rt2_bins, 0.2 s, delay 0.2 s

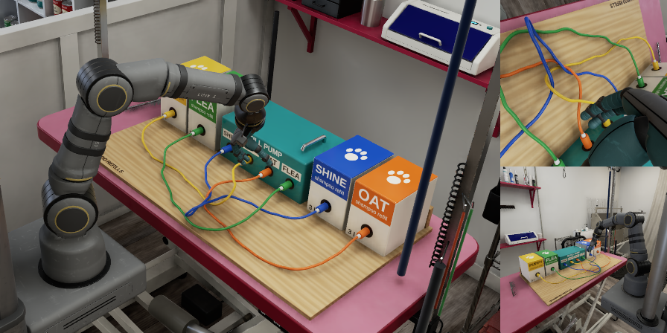R 484 -110 1014, 38 -38 -84, 2 91 -41, 72, tips 13 -3 105, 18 82 106, 3 81 106. Base. Camera -536 -992 1889, 63 55 -55, 69 -72 7

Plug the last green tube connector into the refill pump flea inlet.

1 128 128 128 128 128 128 28 128 128 128 128 128 128 128 128 128 128 128 128
